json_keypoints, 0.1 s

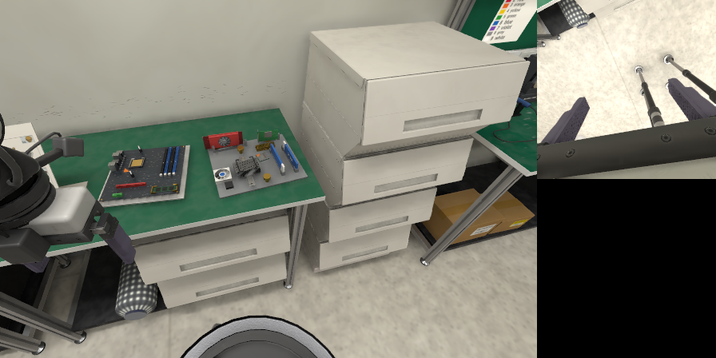R 438 233 266, 0 0 -100, 0 -100 0, 110. Base. Camera 250 -8 597, 69 -7 -72, -10 -99 0
{"arm": {"points": [438.1, 232.7, 386.1, 438.0, 297.8, 266.1, 438.2, 167.8, 266.1]}, "base": [0.0, 0.0, 0.000]}

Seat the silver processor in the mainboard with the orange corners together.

{"arm": {"points": [438.1, 232.6, 386.1, 438.1, 297.6, 266.1, 438.2, 167.6, 266.1]}, "base": [8.6, 4.3, 0.000]}
